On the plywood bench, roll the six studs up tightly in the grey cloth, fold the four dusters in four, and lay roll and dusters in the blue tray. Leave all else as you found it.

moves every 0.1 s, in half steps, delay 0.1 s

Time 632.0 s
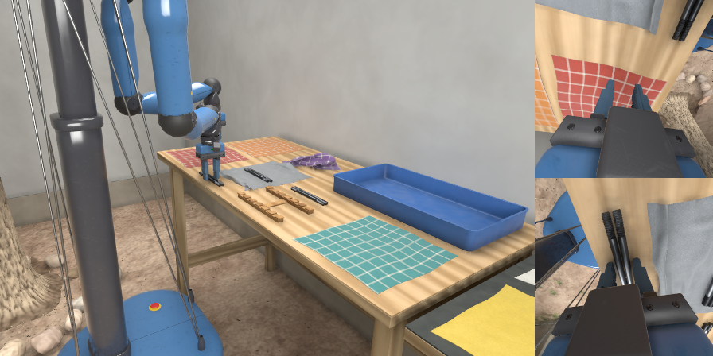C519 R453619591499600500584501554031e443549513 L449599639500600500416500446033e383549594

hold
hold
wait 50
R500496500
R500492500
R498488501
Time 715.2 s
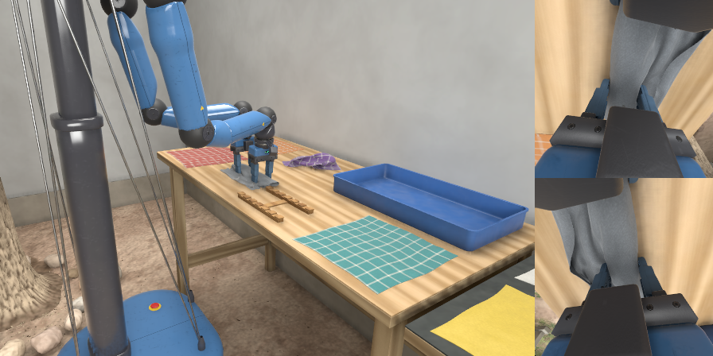C519 R499618588495600507584500555048e454559520 L483618613504600493416500446048e403559599

R502500499500500500491 L500502500500500500490
hold
hold
hold
hold
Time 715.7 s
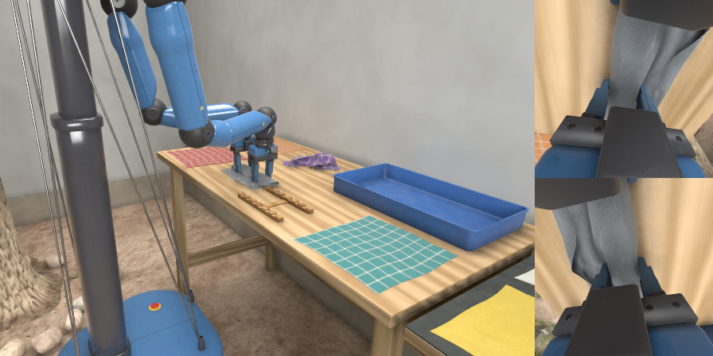C519 R499618588495600507584500554047e454559520 L483618613505600493416500446048e402559599

hold
hold
hold
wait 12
R500500500
L498500501
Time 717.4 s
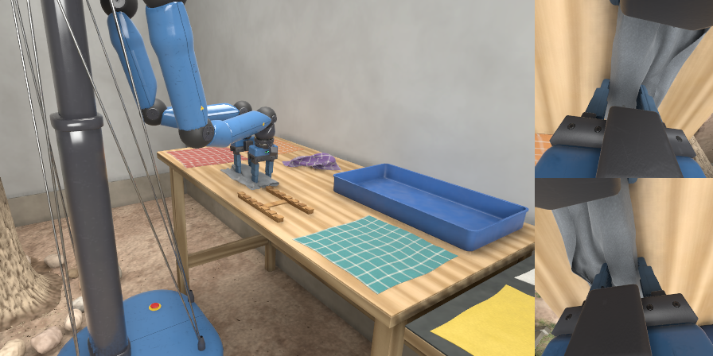C519 R499618588495600507584500554047e454559520 L483618613505600493416500446048e402559599

R500498500 L498498501
R500496500 L500496500
R500494500 L500496500
R500492500 L501494502
R500492500 L500492500
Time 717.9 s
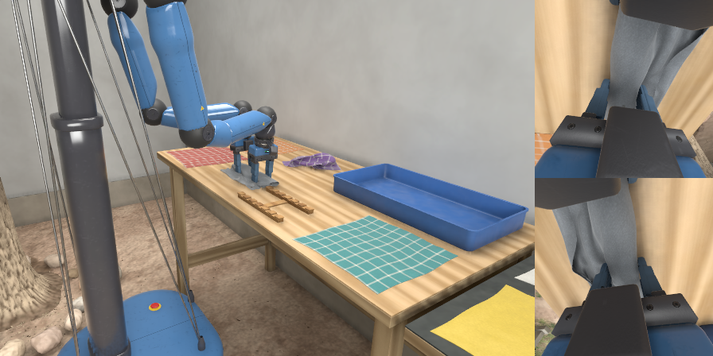C519 R499618588495600507584500555048e454559520 L483618613504600493416500446048e402559599

R500494500 L500494500
R500498500500500500490 L500498500500500500490
R500496500500500500490 L501496502500500500490
R500498500500500500490 L500498500500500500490
L500498500500500500490
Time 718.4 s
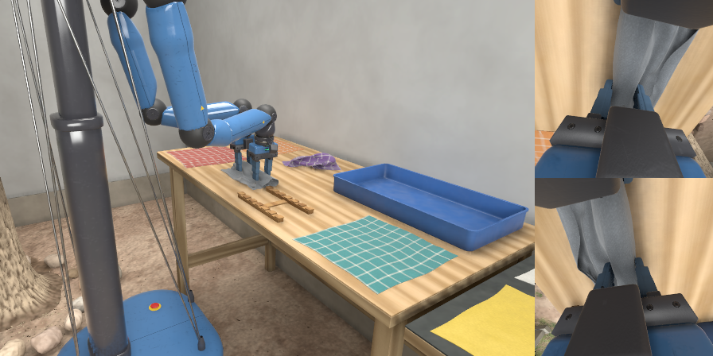C519 R499616588495600507584500554039e454559520 L483616613504600493416500446036e402559599

R500500500500500500490 L500502500500500500490
R500504500500500500490 L500504500500500500490
R502504499500500500490 L500506500500500500490
R502502499500500500490 L500506500500500500490
R500506500498500501490 L497508499500500500490
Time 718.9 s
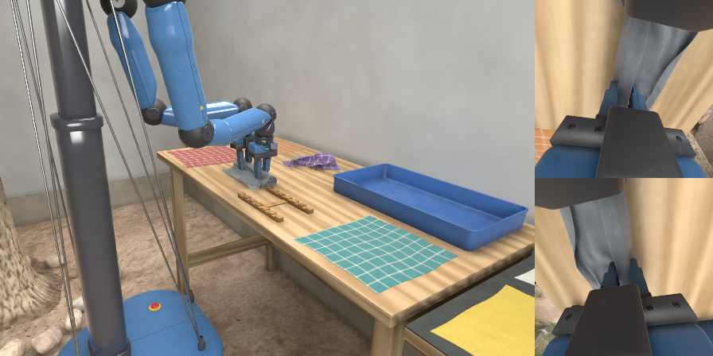C519 R499615588496600508584499554019e454558520 L483615614505600493416500446020e403559599

R500506500498500501490 L497508499500500500490
R499508498499500503492 L497508499500500500490
R499510498499500503492
R499510498498500501492
L497510499499500503491
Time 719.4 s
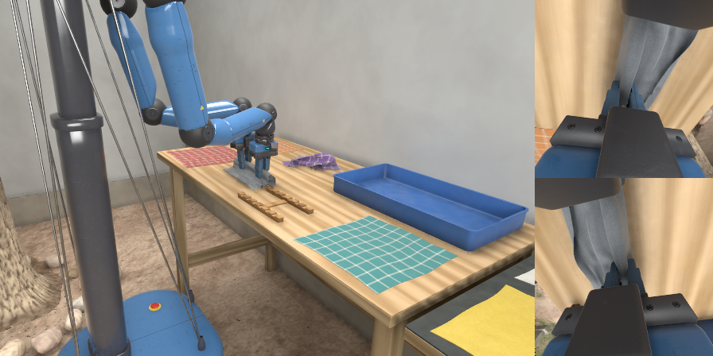C519 R499615588495600508584500555016e454558520 L483615614505600493416501446017e402559599

L498510501499500503491
L497512499498500501491
L497512499
hold
hold
